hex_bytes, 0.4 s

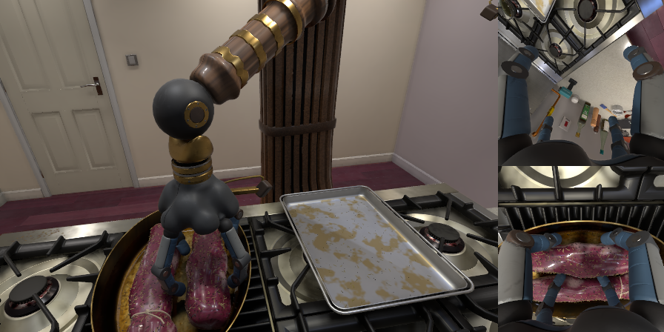R -94 370 361, 0 100 -1, -61 0 -79, 107, tips 0 -62 179, 63 0 179, 1 65 179, -62 0 179. L 559 82 474, 4 91 -41, -17 41 89, 195, tips 0 110 179, 110 0 179, 0 -110 179, -110 0 179. Camera 448, -2 44 90, 100 4 0

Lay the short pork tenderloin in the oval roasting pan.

7FA7F452677B8428006578007B88008488028007F780B7FD7BA7FE80080A7FC805800800800000800800800800800800800800800800800800
